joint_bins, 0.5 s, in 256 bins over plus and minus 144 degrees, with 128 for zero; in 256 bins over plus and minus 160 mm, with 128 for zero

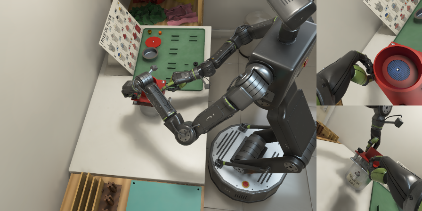R joints 48 7 -88 92 -15 -40 71, 443 210 875, 39 43 -82, 56 60 58, 0, tips 33 78 94, 29 110 121, 6 40 64, -10 38 58, -22 38 55. L joints 33 44 -18 94 39 -78 20, 556 366 923, -1 -1 -100, -100 -8 1, 26, tips 16 -28 124, 24 -68 125, 6 -70 125, -10 -40 62, -22 -39 56. Torso joints 446. Base. Camera -161 921 2087, 41 -40 -82, -79 -61 -9

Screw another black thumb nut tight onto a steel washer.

128 128 128 128 128 128 128 0 128 128 128 128 128 128 128 128 128 128 128 128 128 128 128 128 129 128 128 130 129 125 13 130 114 123 127 135 127 127 136 126 128 128 126 129 127 126 128 128 128 128
